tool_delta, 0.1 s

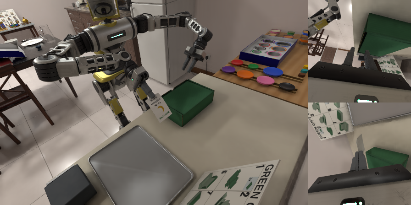R -53 420 551, 55 59 -59, -39 81 44, 0. L 138 456 821, -54 71 -45, 64 0 -77, 30. Base. Camera 604, -6 64 77, 99 10 0

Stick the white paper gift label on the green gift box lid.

R449503498500500500500 L498530504499500499500 B500500500
